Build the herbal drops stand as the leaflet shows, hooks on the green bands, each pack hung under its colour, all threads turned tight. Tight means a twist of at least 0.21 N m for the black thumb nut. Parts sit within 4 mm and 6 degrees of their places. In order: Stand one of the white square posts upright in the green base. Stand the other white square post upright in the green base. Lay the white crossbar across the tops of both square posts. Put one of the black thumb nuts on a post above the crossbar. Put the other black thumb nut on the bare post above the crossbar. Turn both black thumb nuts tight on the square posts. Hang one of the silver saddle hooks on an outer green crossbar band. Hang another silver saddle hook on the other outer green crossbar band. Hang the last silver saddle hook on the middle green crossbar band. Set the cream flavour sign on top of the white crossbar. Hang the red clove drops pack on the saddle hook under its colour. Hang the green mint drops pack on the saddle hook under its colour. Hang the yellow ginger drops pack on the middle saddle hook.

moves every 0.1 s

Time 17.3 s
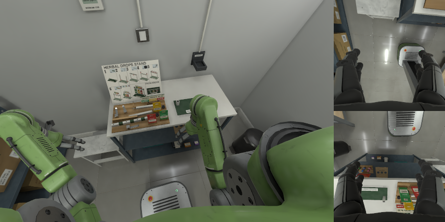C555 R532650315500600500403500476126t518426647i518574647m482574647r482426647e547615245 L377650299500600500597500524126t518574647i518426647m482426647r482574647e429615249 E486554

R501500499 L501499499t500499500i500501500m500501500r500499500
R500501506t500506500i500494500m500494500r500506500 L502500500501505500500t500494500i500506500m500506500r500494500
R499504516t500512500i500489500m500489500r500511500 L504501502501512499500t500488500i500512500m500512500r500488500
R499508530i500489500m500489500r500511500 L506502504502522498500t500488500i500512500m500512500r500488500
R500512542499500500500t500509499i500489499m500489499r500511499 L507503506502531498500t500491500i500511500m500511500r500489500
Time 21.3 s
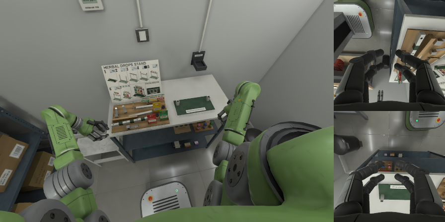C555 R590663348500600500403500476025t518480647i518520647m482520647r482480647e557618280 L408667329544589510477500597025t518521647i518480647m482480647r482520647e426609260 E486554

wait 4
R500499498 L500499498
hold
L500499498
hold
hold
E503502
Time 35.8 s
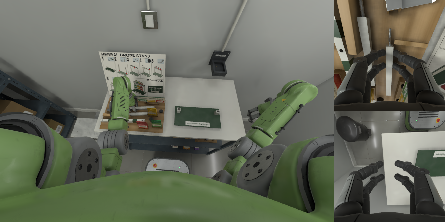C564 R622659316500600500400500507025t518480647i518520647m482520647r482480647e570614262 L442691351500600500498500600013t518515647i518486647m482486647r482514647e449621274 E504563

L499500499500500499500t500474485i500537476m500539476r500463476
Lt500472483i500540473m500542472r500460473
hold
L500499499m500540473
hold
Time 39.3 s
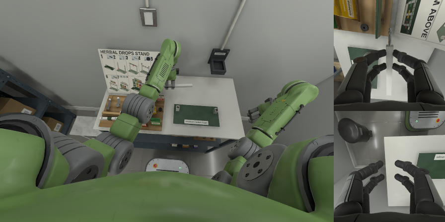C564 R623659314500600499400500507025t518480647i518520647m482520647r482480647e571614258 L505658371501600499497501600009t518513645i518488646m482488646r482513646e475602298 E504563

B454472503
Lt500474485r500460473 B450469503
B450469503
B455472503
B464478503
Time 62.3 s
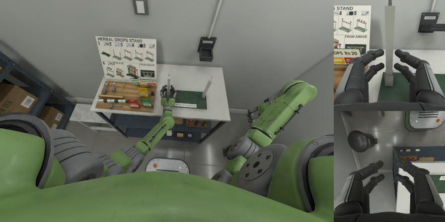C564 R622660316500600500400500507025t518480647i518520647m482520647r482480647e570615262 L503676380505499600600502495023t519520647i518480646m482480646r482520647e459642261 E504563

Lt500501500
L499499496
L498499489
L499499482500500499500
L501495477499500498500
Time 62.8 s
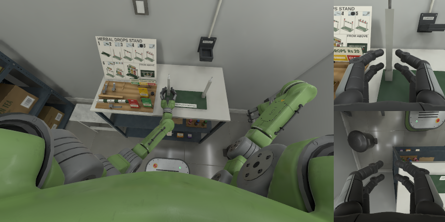C564 R622660316500600500400500507025t518480647i518520647m482520647r482480647e570615262 L503676375505500600600501495024t519520647i518480646m482479647r482520647e457643257 E504563

L505487478498498494500
L515472485496494488500
L525458495494491481500
L528451502494488475500
L525450505496485472500
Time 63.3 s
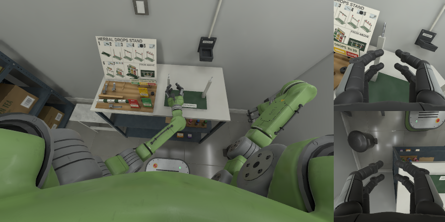C564 R622660316500600500400500507025t518480647i518520647m482520647r482480647e570615262 L513658371492509599595471510024t519520647i518480647m482479647r482520647e460640257 E504563

L520451508500481471500
L513454510503478470500
L507457512506476470500
L500462512507475471500
L493469512507475472500
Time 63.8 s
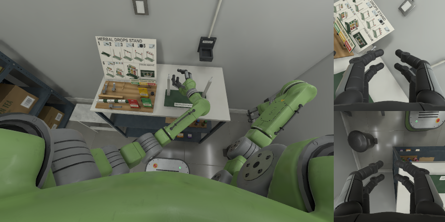C564 R622660316500600500400500507025t518480647i518520647m482520647r482480647e569615262 L516636376459514590556426537024t519520647i518480647m482480647r482520647e479632271 E504563

L485474512507474472500
L478481511507474472500
L473485510507473473500
L470488510506473473500
L468489510507473473500
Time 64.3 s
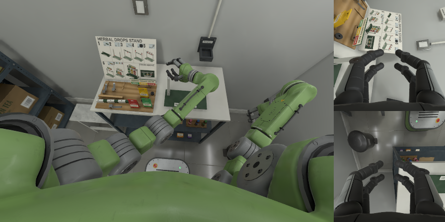C564 R622660315500600500400500507025t518480647i518520647m482520647r482480647e569615262 L503628382432533566494408539024t519520647i518480647m482480647r482520647e490620286 E504563

L466493509507473474500
L464498506507472475500
L460504502507471475500
L457511499507471476500
L454516497507471477500
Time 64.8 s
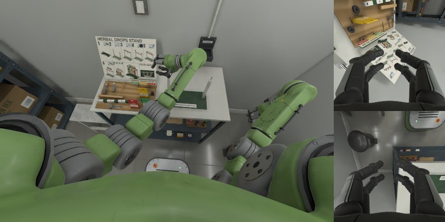C564 R622660315500600500400500507025t518480647i518520647m482520647r482480647e569615262 L483631383427558534440420509024t519520647i518480647m482480647r482520647e487612298 E504563

L452518495506470477500
L452519495506470477500
L452519495507470477500
L453521494508470477500
L454522492508470478500
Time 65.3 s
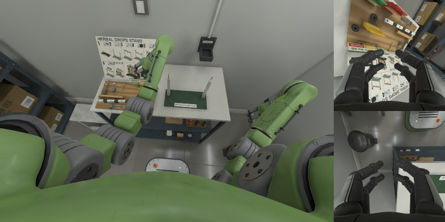C564 R622660315500600500400500507025t518480647i518520647m482520647r482480647e570615261 L462641380443582510421449465024t519520647i518480647m482480647r482520647e472613305 E504563

L456526489508469479500
L458528487509468480500
L460531485509468481500
L461533484509468482500
L464536483508468483500
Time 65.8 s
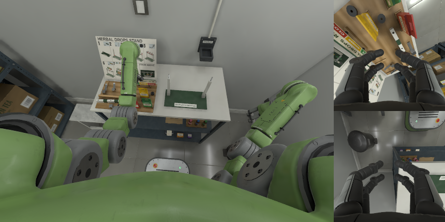C564 R622660315500600500400500507025t518480647i518520647m482520647r482480647e570615262 L440660373477597500448487415024t519520647i518480647m482480647r482520647e454624302 E504563

L467539481507468484500
L472541480505468486500
L477539481503471488500
L484531484501478491500
L490520489501485494500
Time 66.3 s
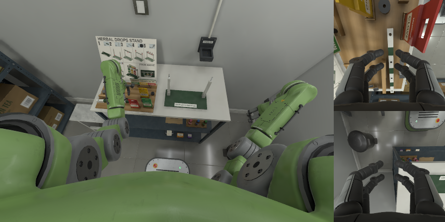C564 R622659315500600500400500507025t518480647i518520647m482520647r482480647e570615262 L428679365499600500493499400024t519520647i518480647m482480647r482520647e444633291 E504563

L496509494
L499502498500498499500
hold
hold
L499508499
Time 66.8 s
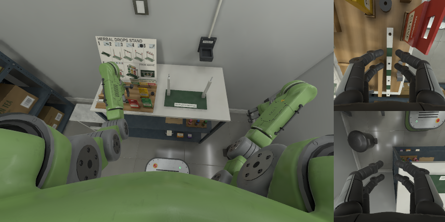C564 R622660315500600500400500507025t518480647i518520647m482520647r482480647e570615262 L428680364500600500497500400024t519520647i518480647m482480647r482520647e442634290 E504563

L499517499501500501500
L499520499
L500518499
L500514499500500500500
L500512499
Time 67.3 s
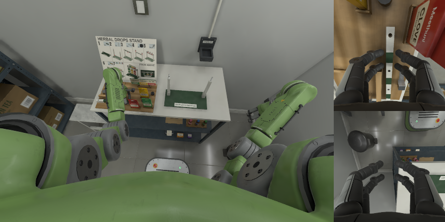C564 R622659315500600500400500507025t518480647i518520647m482520647r482480647e570615262 L427690364500600500497500400024t519520647i518480647m482480647r482520647e443635289 E504563

L499507499
hold
hold
Lt500497500i500503500m500503500r500497500
Lt500495500i500505500m500505500r500495500
Lm500505500r500495500
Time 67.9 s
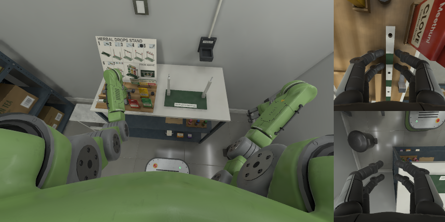C564 R622659315500600500400500507025t518480647i518520647m482520647r482480647e570615262 L427691364500600500497500400020t519518647i518482647m482482647r482518647e443635289 E504563

Lt500495500i500505500m500506500r500495500
Lt500495500i500505500m500506500r500495500
Lt500495500i500505500m500506500r500494500
Lt500494497i500509496m500509496r500491496
Lt500483491i500525487m500526486r500475487
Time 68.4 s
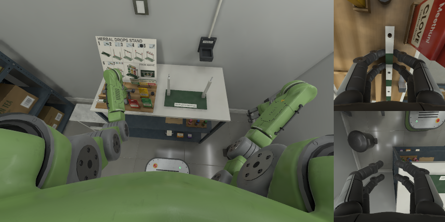C564 R622659315500600500400500507025t518480647i518520647m482520647r482480647e570615262 L427691364500600500497500400012t519514647i518485647m482486648r482514648e443635289 E504563

L500500499t500473484i500538475m500539474r500462475
Lt500471482i500540472m500541471r500459471
Lt500472483i500540473m500540472r500460472
Lm500540473r500460473
hold
hold
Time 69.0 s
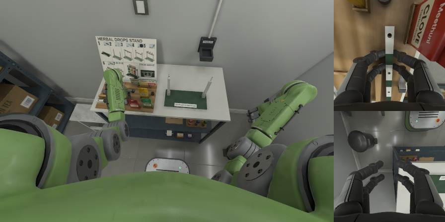C564 R622659315500600500400500507025t518480647i518520647m482520647r482480647e570615262 L427691364500600500497500400009t519512645i518487646m482487646r482513646e443635288 E504563

L500490499
L500481499
L501472500500502500500
L503467501500506500500
L509463506500517500500
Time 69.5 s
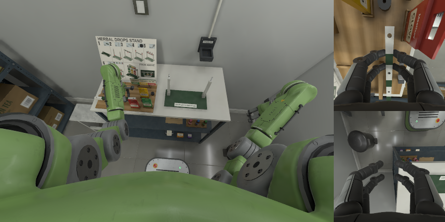C564 R622659315500600500400500507025t518480647i518520647m482520647r482480647e570615262 L428683364500600500495500400009t519512645i518487646m482487646r482513646e443634290 E504563

L516464511500527500500
L521466514500533501500
L523468514500535501500
L524471513500536500500
L524473513500536500500
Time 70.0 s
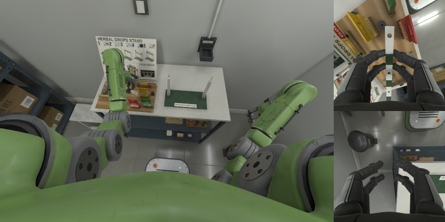C564 R622660315500600500400500507025t518480647i518520647m482520647r482480647e570615262 L438664371500600500441500420009t519512645i518487646m482487646r482513646e446628298 E504563

L525475511502535500500
L527476510503535501500
L528478509503535501500
L529478508504535500500
L531479508504535500500
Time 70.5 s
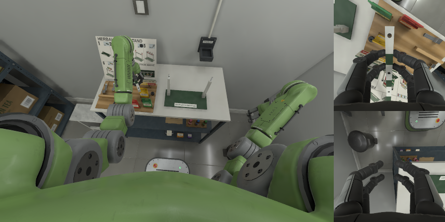C564 R622659315500600500400500507025t518480647i518520647m482520647r482480647e570615262 L453653377501600504404502471009t519512645i518487646m482487646r482513646e452620303 E504563

L535480507503535501500
L539480507503535501500
L541480506502535501500
L543480505502535501500
L543481505502535501500
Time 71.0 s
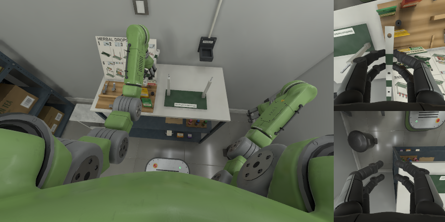C564 R622660315500600500400500507025t518480647i518520647m482520647r482480647e570615261 L474643381503600507406500534009t519512645i518487646m482487646r482513646e461612307 E504563

L543482504501535501500
L543484502500535501500
L542486500500534501500
L541489498499534501500
L539493496499535501500
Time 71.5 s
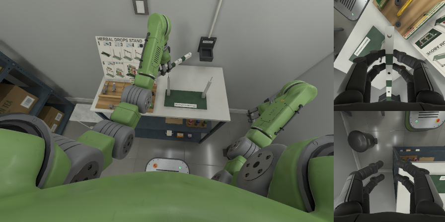C564 R622660315500600500400500507025t518480647i518520647m482520647r482480647e570615261 L497636383503600504445499583009t519512645i518487646m482487646r482513646e472602312 E504563

L537496495499535502500
L535498494499534502500
L533499494499532502500
L526500495500526501500
L517499496500518501500
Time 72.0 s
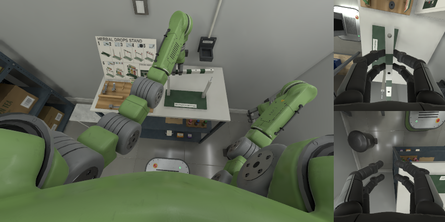C564 R622660315500600500400500507025t518480647i518520647m482520647r482480647e569615261 L515636381500600500501500600009t519512645i518487646m482487646r482513646e482594313 E504563

L508499497500509500500
L501498498
hold
hold
L498499499500500499500
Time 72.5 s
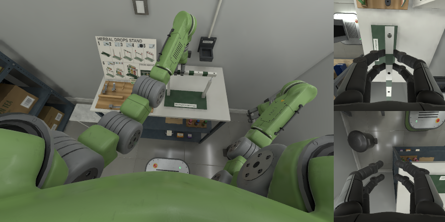C564 R622660315500600500400500507025t518480647i518520647m482520647r482480647e569615261 L517636380499600500509500600009t519512645i518487646m482487646r482513646e484593313 E504563

hold
L498499498500501499500
L498500498500501498500
L497502499499501498500
L497504499499501498500
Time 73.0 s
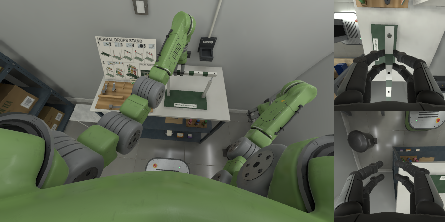C564 R622660315500600500400500507025t518480647i518520647m482520647r482480647e569615261 L517636380501600500510500600009t519512645i518487646m482487646r482513646e483593313 E504563

L498504499
L499504498
L499504498
L499505498t499473484m500540472
L499505498
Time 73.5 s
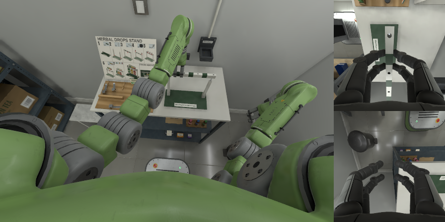C564 R622660315500600500400500507025t518480647i518520647m482520647r482480647e569615261 L517639380502600499511501599009t519512645i518487646m482487646r482513646e483595313 E504563

L498504499
L498504499
L499504499
L499505499
L499505499
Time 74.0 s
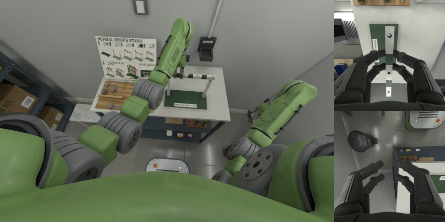C564 R622660315500600500400500507025t518480647i518520647m482520647r482480647e569615261 L517643380502600499511501599009t518512645i518487646m482487646r482512646e483597313 E504563

L498504498
L498504498
L498505499
L499504499
L499504499
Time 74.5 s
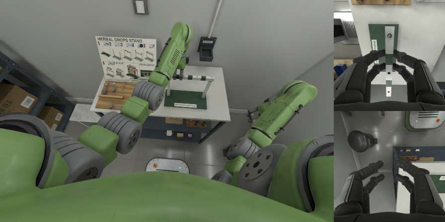C564 R622660315500600500400500507025t518480647i518520647m482520647r482480647e569615261 L517646381502600499511501599009t518512645i518487646m482487646r482512646e482598313 E504563

L499504499
hold
hold
L499501498500500500500t500479490i500532482m500532481r500468482
Lt500493497i500512495m500512495r500488495
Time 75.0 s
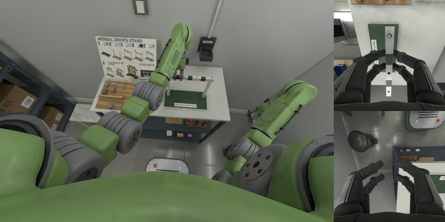C564 R622660315500600500400500507025t518480647i518520647m482520647r482480647e569615262 L517647381501600499511501599009t518512645i518487646m482487646r482513646e482599313 E504563

Lt500501500i500500501m500499500r500501500
Lt500501500i500499500r500501500
L498501498t500501500i500499500m500499500r500501500
Lt500502500i500498500m500498500r500501500
L498500499t500505500i500496500m500495500r500505500
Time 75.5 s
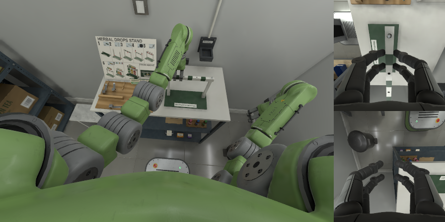C564 R622660315500600500400500507025t518480647i518520647m482520647r482480647e569615262 L517647381502600499511501599016t518515646i518484646m482484647r482516646e482599313 E504563

Lt500506500i500495500m500494500r500506500
Lt500504500m500496500r500505500
Li500498500r500502500
hold
Lt500500501
hold
L499498498
L499497498
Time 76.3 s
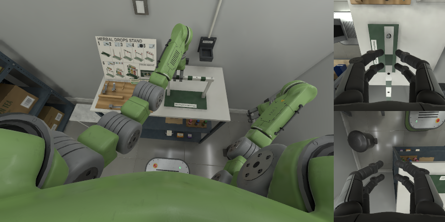C564 R622660315500600500400500507025t518480647i518520647m482520647r482480647e569615261 L517647381502600499511501599025t518520647i518480646m482480647r482521646e482599313 E504563

L499491499
L497484499500499500500
L493477500500496500500
L486477501498491500500
L473481502498481500500
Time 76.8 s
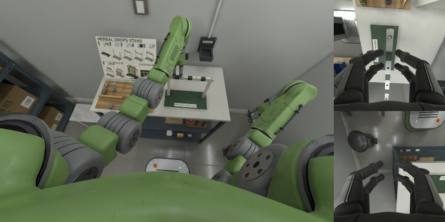C564 R622660315500600500400500507025t518480647i518520647m482520647r482480647e569615262 L514639381502600498504502600024t518520647i518480646m482480647r482521646e481595314 E504563

L461488500498471500500
L454495495501465500500
L453499490503464501500
L453505486502464502500
L453510485501464502500
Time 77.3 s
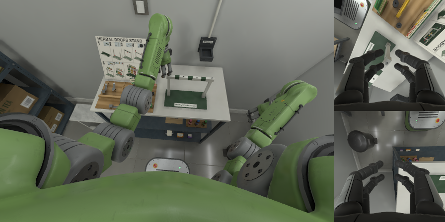C564 R622659315500600500400500507025t518480647i518520647m482520647r482480647e570615261 L493637379502600501448500585024t518520647i518480646m482480647r482521646e470602309 E504563

L454517484499466501500
L455523483498468500500
L456528483498469500500
L458531483498470500500
L459533483499471500500
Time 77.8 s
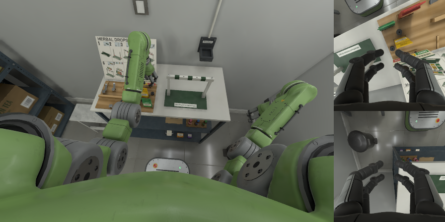C564 R622660315500600500400500507025t518480647i518520647m482520647r482480647e570615262 L470649371501600500409501542024t518520647i518480646m482480647r482521646e458615299 E504563

L462534483499472501500
L470534486500478501500
L480535491500485501500
L490533496500492501500
L496530498
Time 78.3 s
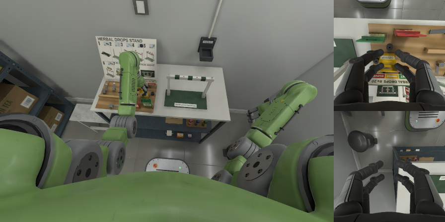C564 R622659315500600500400500507025t518480647i518520647m482520647r482480647e570615262 L457667365500600500400500508024t518520647i518480646m482480647r482521646e453629292 E504563

L500528499
L500527499
L500524499
L499520498
L499512499
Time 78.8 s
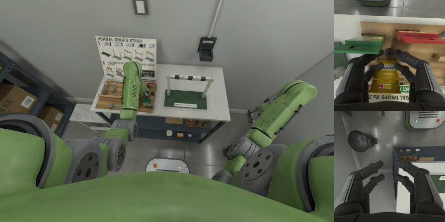C564 R622660315500600500400500507025t518480647i518520647m482520647r482480647e570615262 L457681365500600500400500508024t518520647i518480646m482480647r482521646e453633289 E504563

hold
L500499499
hold
L500500499
L499506499
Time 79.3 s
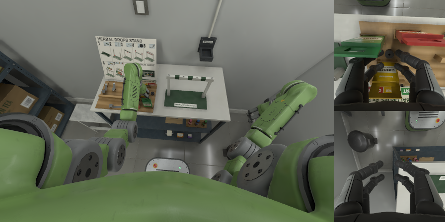C564 R622660315500600500400500507025t518480647i518520647m482520647r482480647e570615262 L457682365500600500400500508024t518520647i518480646m482480647r482521646e453634289 E504563

L499512498500501500500
L499514498
L499512499
L499510500
L499509499
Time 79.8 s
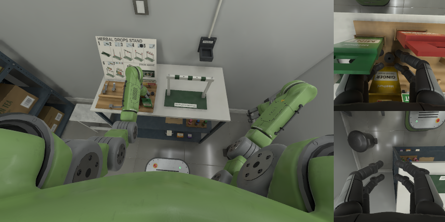C564 R622660315500600500400500507025t518480647i518520647m482520647r482480647e570615262 L457689365500600500400500509024t518520647i518480646m482480647r482521646e453634288 E504563

L500508498
L500507499
hold
L499501499
hold
Lt500494500i500505500m500505500r500495500
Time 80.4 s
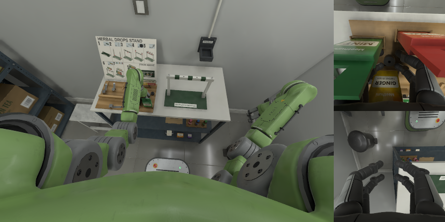C564 R622660315500600500400500507025t518480647i518520647m482520647r482480647e570615262 L457692365500600500400500509024t518520647i518480646m482480647r482521646e453635288 E504563

hold
Lt500494500m500505500r500495500
Lt500494500i500505500m500505500r500495500
Lt500494500i500505500m500505500r500495500
Lt500494500i500505500m500505500r500495500
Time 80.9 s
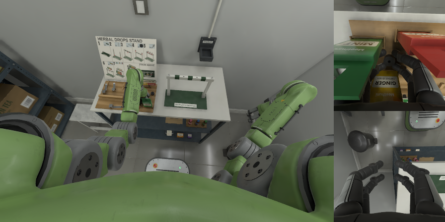C564 R622660315500600500400500507025t518480647i518520647m482520647r482480647e570615262 L457692365500600500400500509009t518511647i518486647m482486647r482514647e453635288 E504563

Lt500494500i500505500m500505500r500495500
Lt500495500i500505500m500505500r500495500
Li500505500m500506500r500495500
Lt500500499i500505500m500500499r500499500
Lt500495498i500506498m500506498r500494498
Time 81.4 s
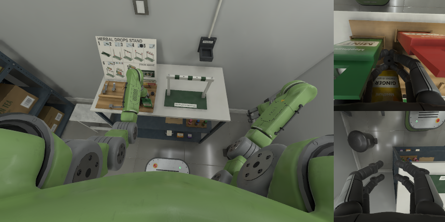C564 R622660315500600500400500507025t518480647i518520647m482520647r482480647e570615262 L457692365500600500400500509000t519506647i518492647m482492647r482509647e453635288 E504563

Lt500489495i500515493m500515493r500485493
Lt500482491i500522487m500523488r500477487
Lt500482490i500524486m500524487r500477487
Lm500520489
hold
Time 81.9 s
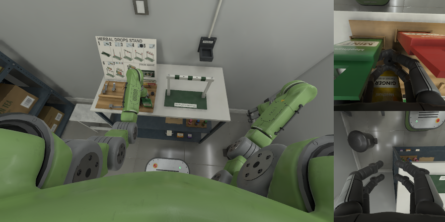C564 R622660315500600500400500507025t518480647i518520647m482520647r482480647e570615262 L457692365500600500400500509000t520501645i518496645m482497644r482503645e453635288 E504563

Lm500519489
hold
hold
L499491499
L499482499
L499475499
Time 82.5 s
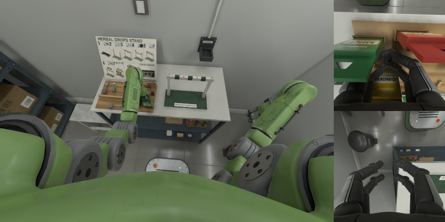C564 R622660315500600500400500507025t518480647i518520647m482520647r482480647e570615262 L456688365500600500400500509000t520501645i518496645m482497645r482503644e453635288 E504563

L500472499
L500468500
L499466499
L499465499
L501465499
